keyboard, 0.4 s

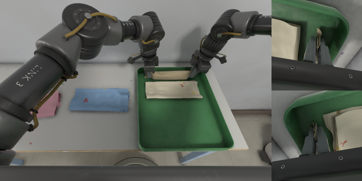R 301 531 476, -11 99 3, 1 3 -100, 5. L 72 531 474, 10 99 3, -1 -3 100, 6. Base. Head 0 55. Camera 566, 0 82 57, 100 0 0

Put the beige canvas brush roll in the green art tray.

R> f2 x1 L> f1 x1
